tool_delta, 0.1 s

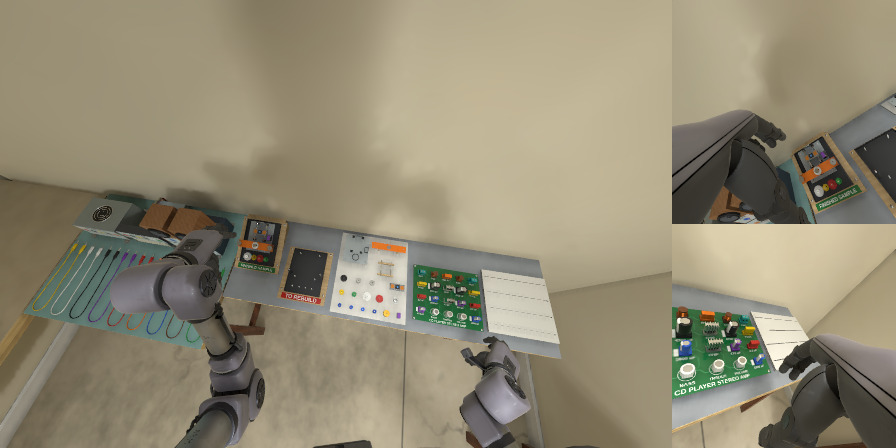R 433 777 -54, 0 100 0, 86 0 51, 69, tips 15 5 125, 24 89 126, 5 89 125, -11 40 66, -27 38 59. L -290 556 178, -7 100 6, -5 5 -100, 96, tips 15 12 123, 26 -105 124, 5 -106 125, -16 -106 122, -40 -102 103. Base. Head -6 64. Camera 930, 0 90 43, 100 0 0

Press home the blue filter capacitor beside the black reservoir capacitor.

done
